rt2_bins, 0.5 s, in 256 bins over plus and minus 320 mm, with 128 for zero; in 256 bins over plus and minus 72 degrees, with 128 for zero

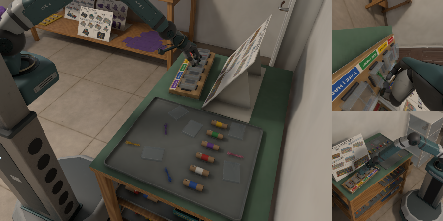R 525 -537 61, -14 -62 -77, 99 -5 -13, 2, tips 18 34 107, 18 57 108, 7 45 66. Base. Camera -452 -772 694, 68 28 -68, 38 -93 0

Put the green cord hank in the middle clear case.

0 128 129 125 128 128 128 255 128 128 128 128 128 128 128 128 128 128 128 128
